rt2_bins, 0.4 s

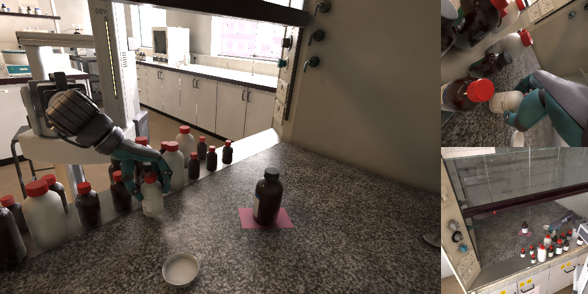R 421 422 79, 30 25 -92, -65 76 0, 39, tips 16 23 121, 21 78 123, 4 76 123, -12 72 120, -28 74 107. Camera 884 568 410, -91 2 -41, 0 100 5

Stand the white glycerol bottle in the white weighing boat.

0 172 157 146 129 127 41 188 128 128 128 128 128 128 128 128 128 128 128 128 128 128 128
